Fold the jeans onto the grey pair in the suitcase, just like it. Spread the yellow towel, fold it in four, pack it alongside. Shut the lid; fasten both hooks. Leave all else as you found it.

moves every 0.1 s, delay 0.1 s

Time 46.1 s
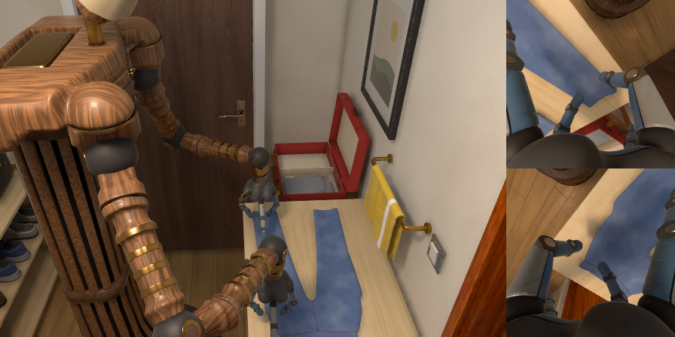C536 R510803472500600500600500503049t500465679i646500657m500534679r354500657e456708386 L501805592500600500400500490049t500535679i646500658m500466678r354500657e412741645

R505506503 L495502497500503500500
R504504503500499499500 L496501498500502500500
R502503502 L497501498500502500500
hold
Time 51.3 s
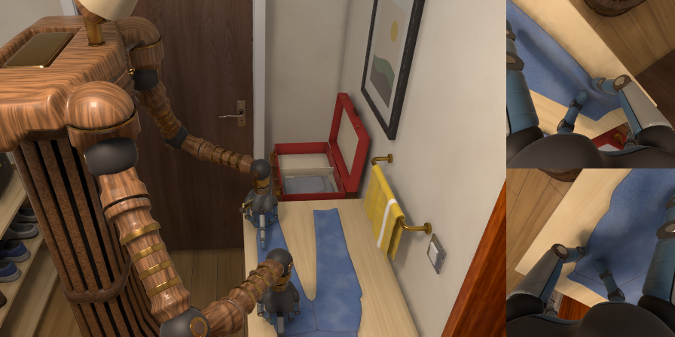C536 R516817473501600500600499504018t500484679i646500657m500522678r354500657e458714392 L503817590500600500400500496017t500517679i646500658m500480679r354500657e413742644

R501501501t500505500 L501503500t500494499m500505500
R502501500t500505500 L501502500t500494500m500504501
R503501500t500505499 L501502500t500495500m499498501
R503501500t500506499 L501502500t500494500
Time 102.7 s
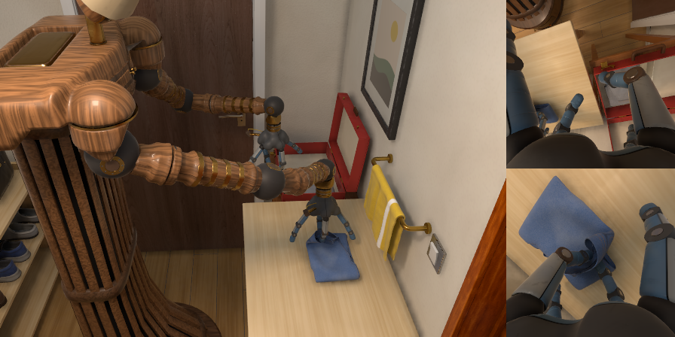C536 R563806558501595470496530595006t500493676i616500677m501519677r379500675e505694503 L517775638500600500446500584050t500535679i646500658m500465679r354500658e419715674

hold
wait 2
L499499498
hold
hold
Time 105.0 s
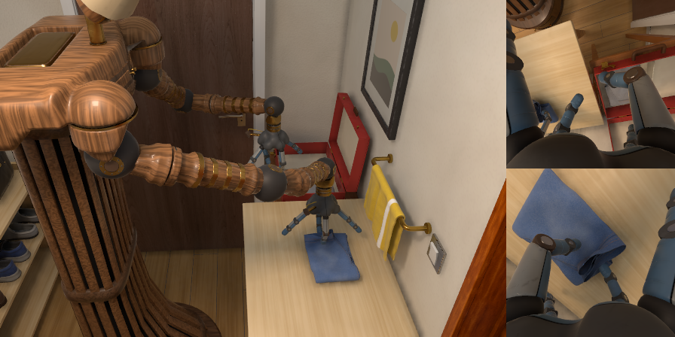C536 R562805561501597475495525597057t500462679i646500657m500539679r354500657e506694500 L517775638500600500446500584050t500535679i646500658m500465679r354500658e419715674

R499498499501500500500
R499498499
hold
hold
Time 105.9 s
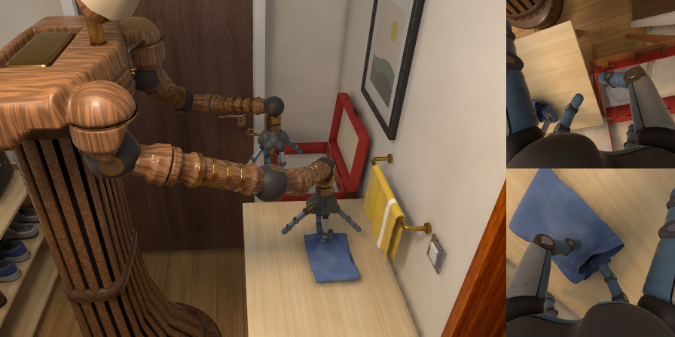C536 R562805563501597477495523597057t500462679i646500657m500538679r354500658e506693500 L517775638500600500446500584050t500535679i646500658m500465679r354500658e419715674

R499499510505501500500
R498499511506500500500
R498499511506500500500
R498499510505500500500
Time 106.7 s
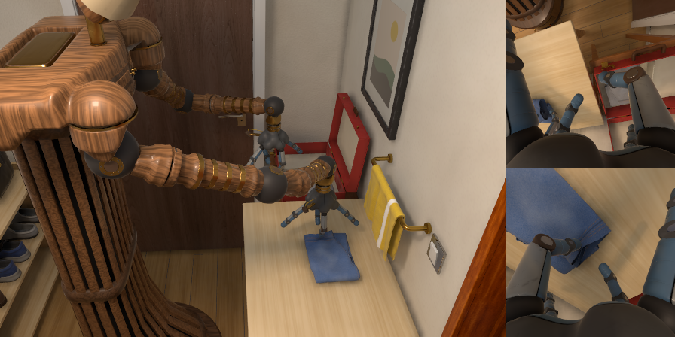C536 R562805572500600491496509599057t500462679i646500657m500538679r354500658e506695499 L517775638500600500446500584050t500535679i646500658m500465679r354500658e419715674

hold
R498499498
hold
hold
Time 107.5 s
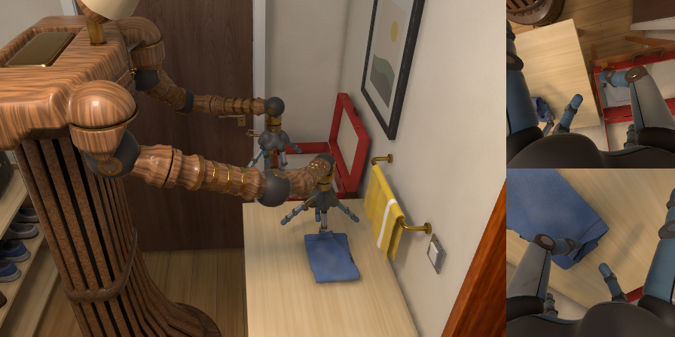C536 R562800572501600494496506600057t500462679i646500657m500538679r354500658e508694494 L517775637500600500440500580056t500538679i646500658m500462679r354500658e420716673

R496470492505500500500 L504499491500485500500e511499498
R495475490504501499500 L505500492500485500500e513494503
R494479486502502498500 L505499492500485500500e512498499
R493481482501503497500 L505499491500485500500e511504494
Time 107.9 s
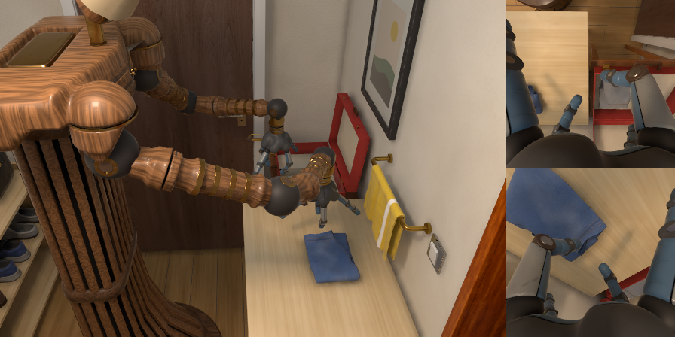C536 R560788569503600500497500600057t500462679i646500657m500538679r354500658e513689480 L520775634500600500423499564058t500539679i646500658m500461679r354500658e423716672

R492483476501504497500 L505499491500485500500e511500497
R491485470501504496500 L505500490500486500500e512494502
R491486466501504496500 L505499490500486500500e512498498
R490487465501504497500 L505499490500486500500e510505493
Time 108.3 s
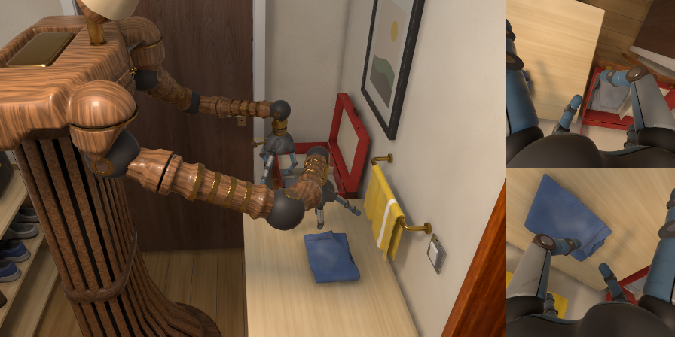C536 R557781558510599501503498600057t500462679i646500657m500538679r354500658e515687463 L522775630499600500411499545058t500539679i646500658m500461679r354500658e427716672

R490488464500504497500 L505500490500486500500
R490490463500503496500 L505500490500486500500
R491490463500503496500 L506500490500486499500e512500496
R491491463500504497500 L506500489500486499500e514492502
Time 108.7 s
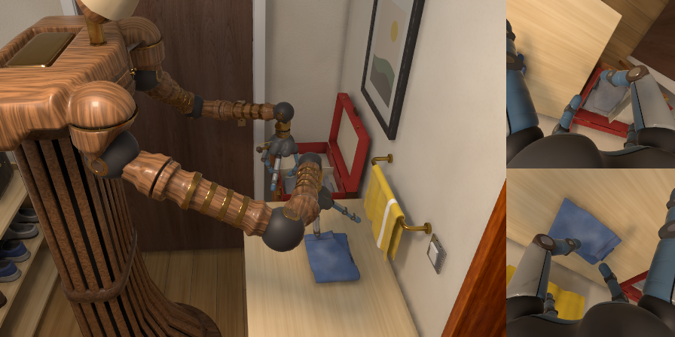C536 R553776542517599502508497600057t500462679i646500657m500538679r354500658e513686444 L525775626499600500403499524058t500539679i646500658m500461679r354500658e430719668

R490492464500504496500 L506500489500486500500e514497498
R490492465500504496500 L507500488500486500500
R491493468501504496500 L508501488500486500500
R492494472501504496500e489498474 L508500487500485500500
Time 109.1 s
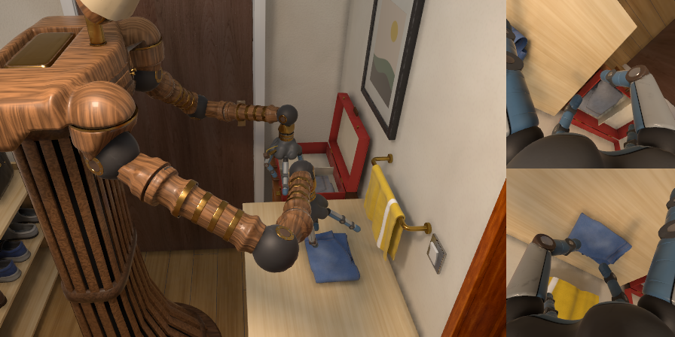C536 R550772526523597502514495599057t500462679i646500657m500538679r354500658e508685428 L529776621499600500400499501058t500539679i646500658m500461679r354500658e435719667

R492495474501504496500e490497477 L508501486500485500500e515500493
R493494476501504496500 L510501485501486499500e518493499
R493495476501504495500 L511501485501485499500e518497494
R493495476501504495500 L511501483500485500500e516504487
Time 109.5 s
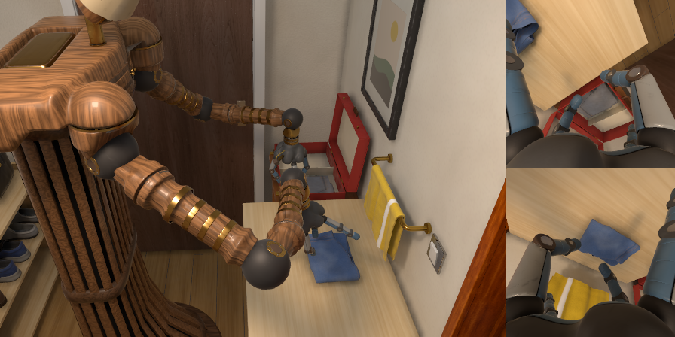C536 R547770515530595502520492598057t500462679i646500657m500538679r354500658e502685415 L533776615499600500402499478058t500539679i646500658m500461679r354500658e441719663

R493495477502504496500 L511502482500486500500e516506484
R493496477502504496500 L512502482500486499500e516506484
R494496478502504495500 L513502481500485499500e516506483
R494496479501503495500 L512503481500485499500e517506482
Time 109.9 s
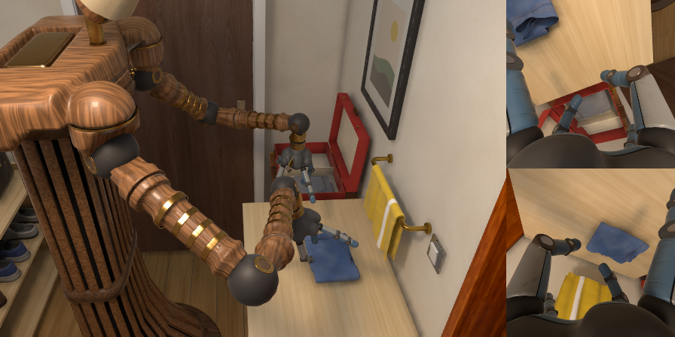C536 R545768505537593503525487596057t500462679i646500657m500538679r354500658e495685405 L539778608499600500410499456058t500539679i646500658m500461679r354500658e447721657

R494497479501503495500 L513504481500485499500e517505483
R494497480502504495500 L513504481500485500500
R494497482502504495500 L513504481500486500500
R495497483502504495500 L513504481500486499500
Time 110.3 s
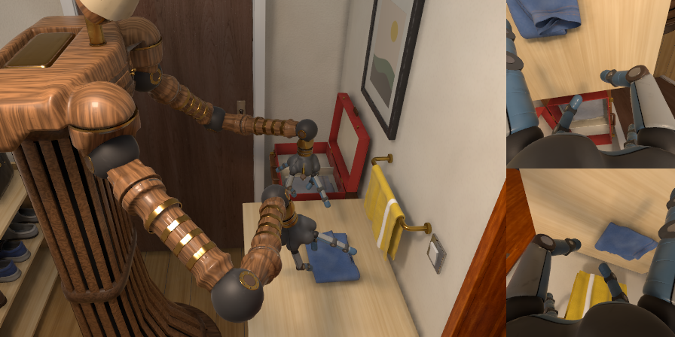C536 R543767496544590503529482594057t500462679i646500657m500538679r354500658e487686396 L545780599498600500423499436058t500539679i646500658m500461679r354500658e454724650

R494498484502504495500 L513505481500485499500
R494498485501504495500 L512505482500485499500
R496498487501504495500 L512506483500486499500
R496498488502504496500 L512506484499486499500
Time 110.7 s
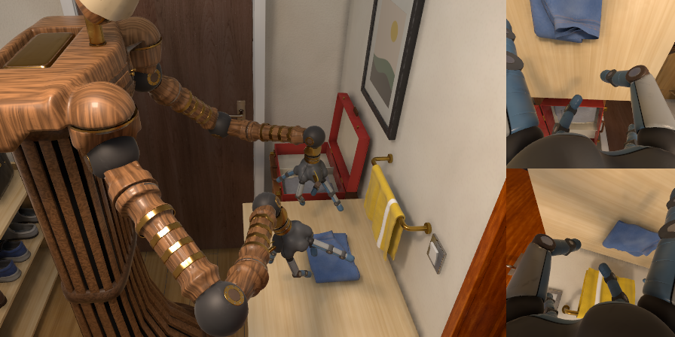C536 R541766489551586503533478592057t500462679i646500657m500538679r354500658e479688389 L551782591499600499440499420058t500539679i646500658m500461679r354500658e460726641

R496498489502503496500 L512508484498485499500e512500485
R496498489502503496500 L511510485497485500500
R496498490502503496500 L511512485497486500500
R496498491502502495500 L511515485497486500500
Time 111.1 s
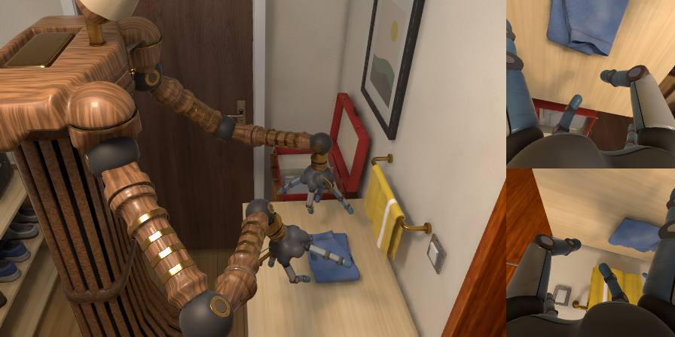C536 R540765484556583503536472589057t500462679i646500657m500538679r354500658e472690384 L557786584498600496460496408058t500539679i646500658m500461679r354500658e465727634

R496498491502502495500 L511517485497486500500
R497498491502503496500 L511519485496486500500
R497499493502503496500 L511521486496486500500
R497499494502503496500 L511521487497486500500
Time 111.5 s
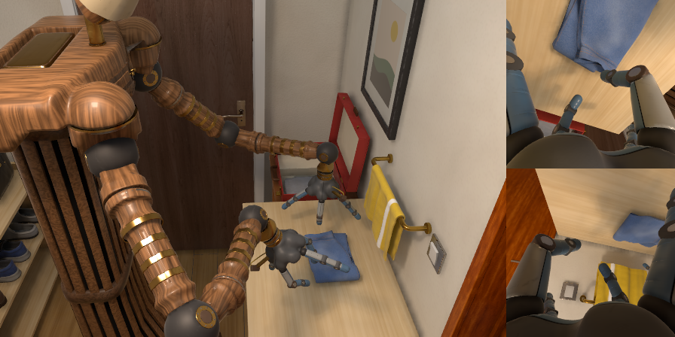C536 R539764480562578503538467587057t500462679i646500657m500538679r354500658e465692381 L563795576498600491481490402058t500539679i646500658m500461679r354500658e468728627

R497499495502502496500 L509520487497487499500
R498499495502502496500 L508519489497488499500
R498499497501502497500e496502498 L506514492498491499500
R498499499 L504508495499494499500
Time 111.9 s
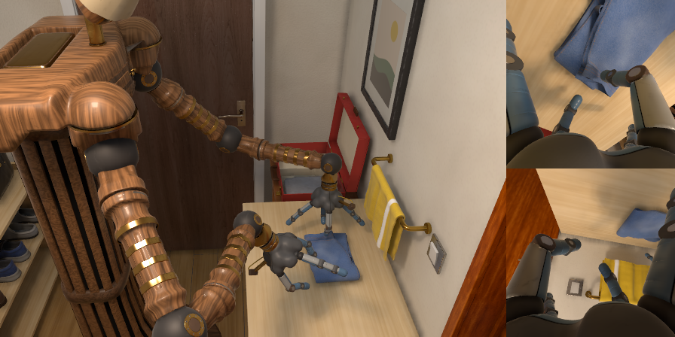C536 R539764477566575503539462584057t500462679i646500657m500538679r354500658e459695379 L567804571499599486501486401058t500539679i646500658m500461679r354500658e470730620

L501504498
hold
hold
hold
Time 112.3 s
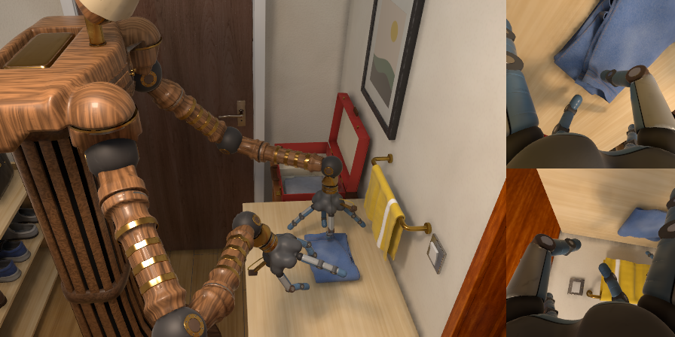C536 R539764477567574503539462584057t500462679i646500657m500538679r354500658e458694378 L568806570500599486504486401058t500539679i646500658m500461679r354500658e471730618

L499499501
hold
L499499502
R499500502 L499499502
hold
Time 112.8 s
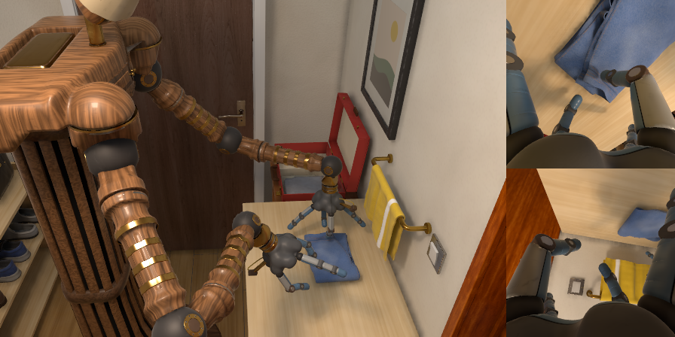C536 R539764477567574503539462584057t500462679i646500657m500538679r354500658e458694378 L568806570500599486504486401058t500539679i646500658m500461679r354500658e470730618

R499499502
R499499501501500499500 L499499501
hold
R498499501500500500500 L499501501
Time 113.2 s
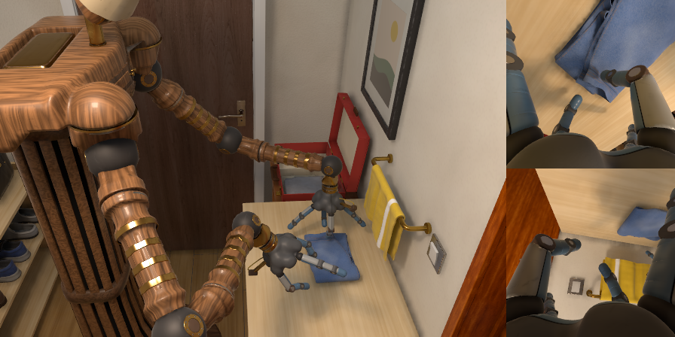C536 R539765477567574503539461584057t500462679i646500657m500538679r354500658e458695378 L568806570500599486504486401058t500539679i646500658m500461679r354500658e470730618

L499503500499500500500
R499499501 L499506499
L498509499
L498510499
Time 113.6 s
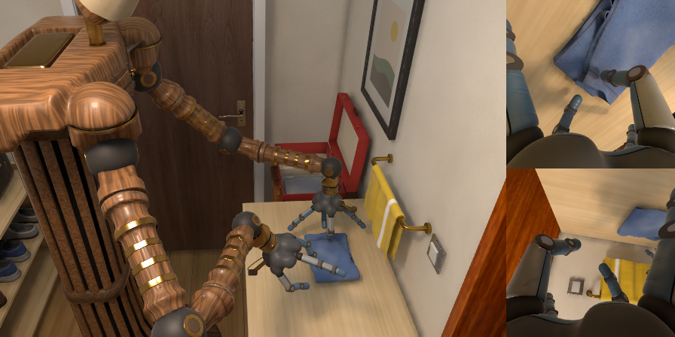C536 R539764478567574503539461584057t500462679i646500657m500538679r354500658e458695378 L568808570500599485504485401058t500539679i646500658m500461679r354500658e471730618

L498510499499500499500
L498509500
L498506500
L499502500
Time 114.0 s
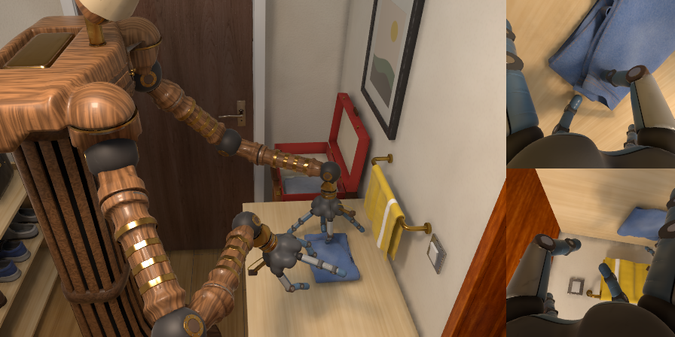C536 R539764478567574503539461584057t500462679i646500657m500538679r354500658e458695378 L568813569501599484504484401058t500539679i646500658m500461679r354500658e470731616

hold
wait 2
L499500500
L499501500
L499502501
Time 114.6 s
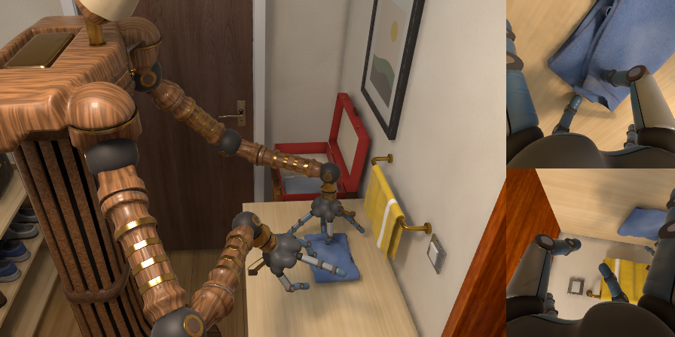C536 R539764478567574503539461584057t500462679i646500657m500538679r354500658e458695378 L568813569501599484504484401058t500539679i646500658m500461679r354500658e470732616

L499501501
hold
L499501500
hold
